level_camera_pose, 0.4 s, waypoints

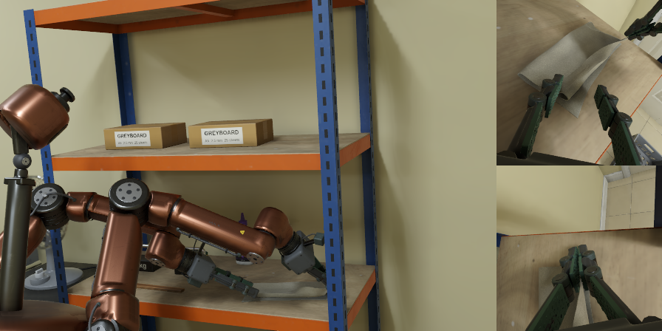R 193 559 1479, 61 74 27, -5 38 -92, 1. L -41 568 1534, 83 53 19, 25 -3 -97, 54. Camera 603, -1 14 99, 100 7 0
R548640620561574527495538408001 L490642634583553519525497403054

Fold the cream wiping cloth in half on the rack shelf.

R548640620562574527495538408000 L488643630583553519525497403055
